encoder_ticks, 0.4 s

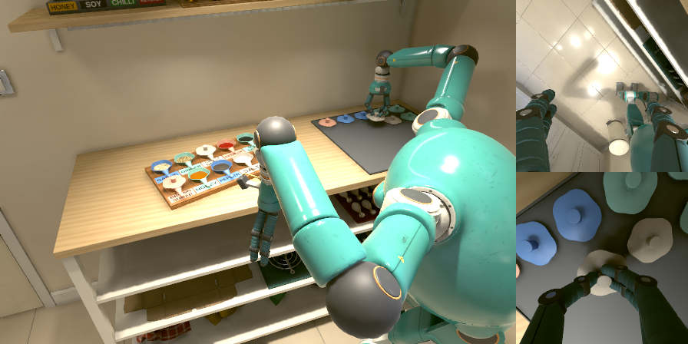R joints 81 127 -77 89 -62 76 -40, 331 -642 926, 1 1 -100, -92 -39 -1, 8, tips 0 -13 145, 12 7 146, -12 16 146. L joints 120 115 -62 127 -58 106 -45, 323 359 1056, 1 0 -100, 0 -100 0, 126, tips 0 75 145, 12 -74 147, -12 -74 147. Torso joints 391. Base. Camera 74 840 1578, 42 -72 -56, -87 -49 -4
2975,3490,1176,3066,1338,2913,1589,8,0,-13,145,12,7,146,-12,16,146,3412,3358,1339,3493,1394,3248,1540,126,0,75,145,12,-74,147,-12,-74,147,391,0,0,2048

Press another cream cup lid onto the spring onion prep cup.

3017,3427,1306,3138,1282,3020,1802,0,0,-4,141,12,1,143,-12,8,143,3411,3358,1339,3493,1393,3247,1540,126,0,75,145,12,-74,147,-12,-74,147,392,0,0,2048
